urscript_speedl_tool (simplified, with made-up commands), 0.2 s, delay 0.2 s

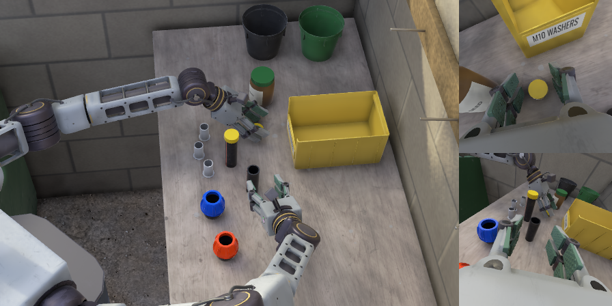R 103 1507 1008, -26 41 87, 96 1 28, 56. L 97 1607 1285, 74 68 2, 2 1 -100, 60. Camera 1637, 1 80 59, 100 -1 0

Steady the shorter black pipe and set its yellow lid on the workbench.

right: speedl(in_tool([0.000, 0.000, 0.000, 0.00, 0.00, 0.00]), a=5)
right: rq_move(128)
left: speedl(in_tool([0.090, 0.000, -0.132, 0.00, 0.00, 0.00]), a=5)
left: rq_move(119)
